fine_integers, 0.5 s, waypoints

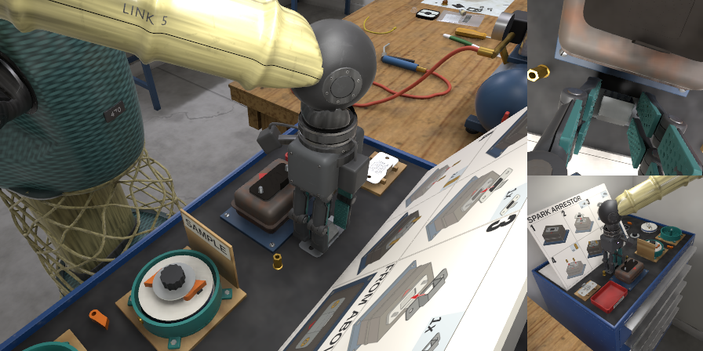R 778 -173 26, 1 1 -100, 23 97 1, 40. Camera 894 -516 438, -38 64 -67, 88 47 -5
77823,-17349,2630,3639,31138,117,4026

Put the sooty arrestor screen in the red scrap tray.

77434,-17236,7465,4866,30971,123,1321
